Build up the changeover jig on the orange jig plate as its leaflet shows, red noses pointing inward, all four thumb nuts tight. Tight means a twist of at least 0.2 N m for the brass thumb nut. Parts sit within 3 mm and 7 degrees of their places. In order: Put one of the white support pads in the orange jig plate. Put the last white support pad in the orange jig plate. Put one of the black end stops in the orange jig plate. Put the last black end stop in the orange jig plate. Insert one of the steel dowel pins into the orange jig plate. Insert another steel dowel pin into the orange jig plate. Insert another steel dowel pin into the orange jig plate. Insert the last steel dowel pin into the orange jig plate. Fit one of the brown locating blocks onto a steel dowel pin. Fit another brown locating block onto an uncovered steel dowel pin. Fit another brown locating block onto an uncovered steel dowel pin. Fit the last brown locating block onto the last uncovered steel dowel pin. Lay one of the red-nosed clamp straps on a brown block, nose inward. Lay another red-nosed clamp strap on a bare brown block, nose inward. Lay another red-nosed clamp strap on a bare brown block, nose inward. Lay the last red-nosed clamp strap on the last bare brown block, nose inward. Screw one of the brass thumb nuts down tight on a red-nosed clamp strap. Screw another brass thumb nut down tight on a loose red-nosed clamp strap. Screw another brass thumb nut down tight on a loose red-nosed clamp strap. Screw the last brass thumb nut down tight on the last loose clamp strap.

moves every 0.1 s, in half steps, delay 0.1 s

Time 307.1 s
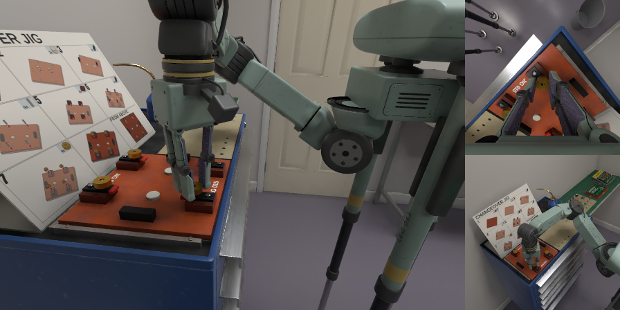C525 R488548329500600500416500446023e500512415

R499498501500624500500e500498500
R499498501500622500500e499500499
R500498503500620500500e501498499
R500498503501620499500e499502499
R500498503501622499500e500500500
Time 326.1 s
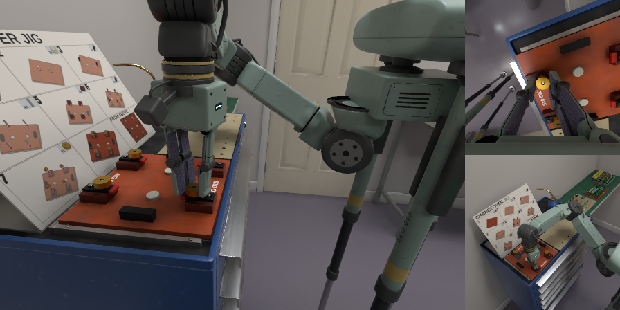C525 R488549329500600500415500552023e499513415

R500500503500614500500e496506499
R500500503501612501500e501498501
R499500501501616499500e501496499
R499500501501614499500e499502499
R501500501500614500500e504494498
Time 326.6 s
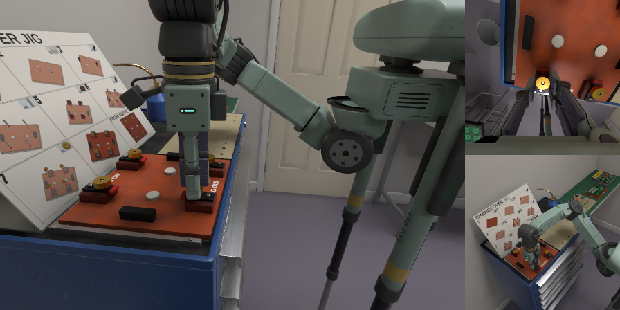C525 R488549329500600500502500600024e499513415

R503500500501610501500e501500499
R503500500500570500500
Re496504499
R500500500500508500500
hold
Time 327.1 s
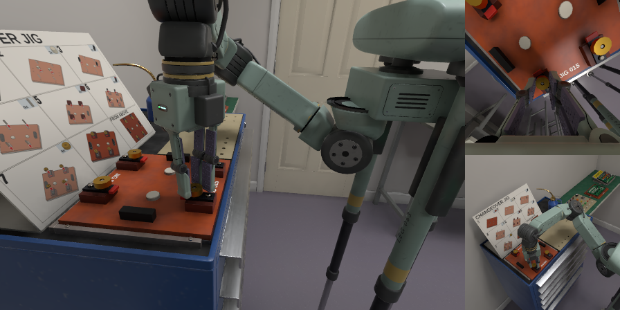C525 R488549329500600500566500575024e499513415

hold
R501500501500520500500
R501500501500540500500
R501500501501550499500e509488502
R500500503501548499500e496508499
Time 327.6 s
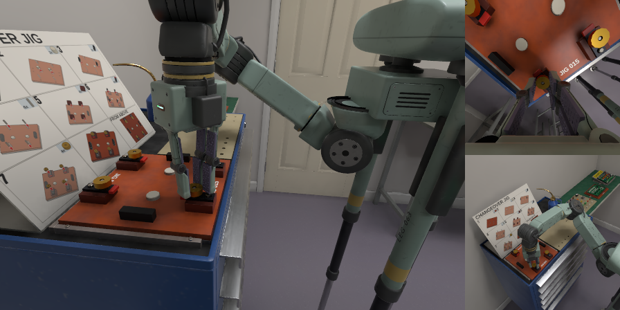C525 R488549329499600500577501564023e500511416

R501500501500532500500
R501500501500514500500
hold
hold
R501500501501502499510
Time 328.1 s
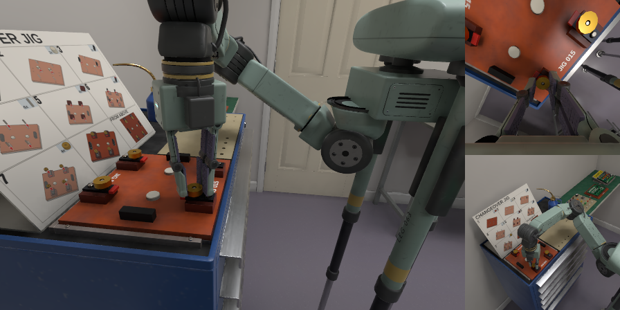C525 R488549329500600500589501545023e500512415

hold
hold
R500500500500500500500
hold
hold
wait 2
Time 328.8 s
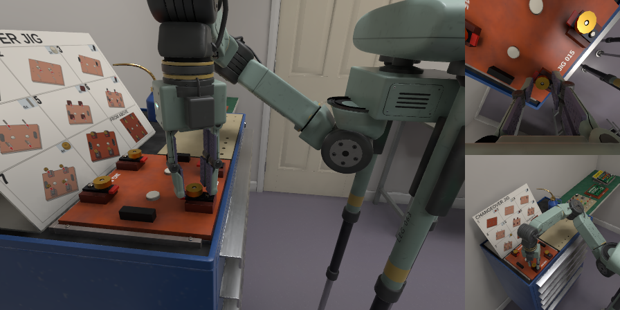C525 R488549329500600500589500545033e500512415

R500496500
R500492500
R500488500
R503482500500500500540e498498496
R509478502500496500540
R516476503500492500540
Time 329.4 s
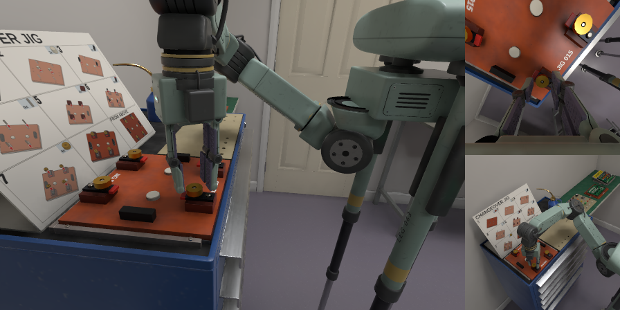C525 R488546329500600500589500545034e500511415

R527478506500488500540
R539480508500484500540
R547484510500480500540
R552488511500478500540
R552492511500478500540
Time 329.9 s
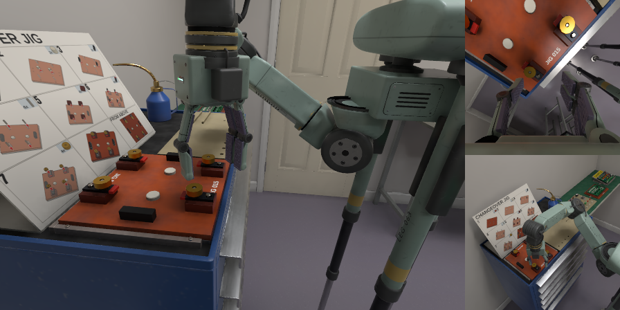C525 R496541331500600500583500556073e502509416

R552494511501476499538e497508503
R543496509501480499500
R536500505501484499500
R526500504501490499500
R516500503500492500500
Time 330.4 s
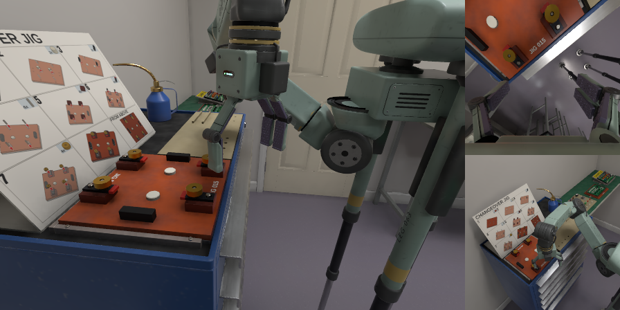C525 R509539333499600500570500571120e502510417

R507500501
hold
hold
hold
hold
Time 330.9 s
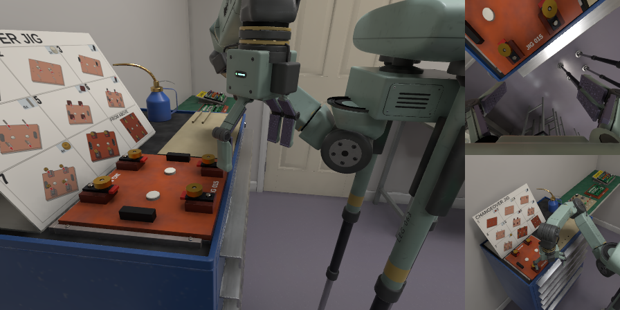C525 R511539333499600500569500573120e502510417

hold
hold
hold
hold
hold
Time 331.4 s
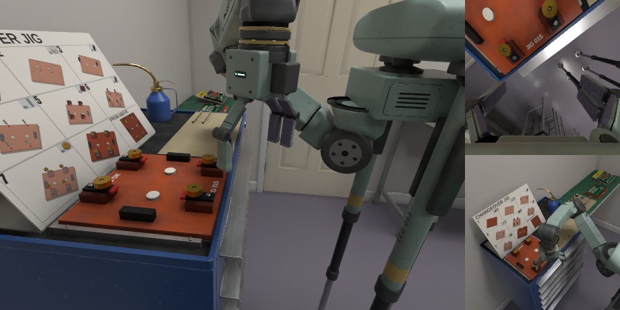C525 R511539333499600500569500573120e502510417

done
